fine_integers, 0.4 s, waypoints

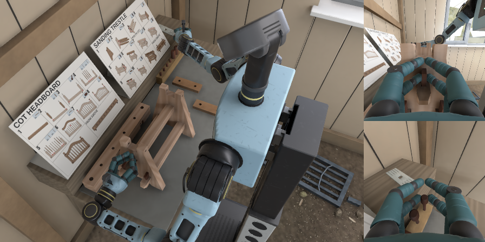R 577 -690 150, 46 -81 -37, -87 -49 0, 1, tips 19 -8 131, 19 9 131, -19 14 129, -19 -14 129. L 399 140 227, -4 -99 14, -100 4 1, 0, tips 19 8 131, 19 -8 131, -19 -11 128, -19 10 128. Base. Camera -14 578 1201, 26 -55 -80, -91 -42 0
57680,-68956,15033,19192,-11186,12974,63,1853,-801,13086,1857,883,13125,-1857,1354,12932,-1857,-1366,12924,39894,14024,22654,10790,-11162,12328,39,1860,828,13109,1857,-831,13094,-1857,-1061,12783,-1857,1016,12797,0,0,0

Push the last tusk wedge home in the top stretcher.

57676,-68957,15035,19190,-11184,12973,31,1854,-779,13127,1857,846,13111,-1857,-233,12168,-1857,228,12154,39832,14081,22350,10890,-11199,12258,48,1860,822,13110,1857,-822,13097,-1857,449,12008,-1857,-491,12017,-4,-1,0
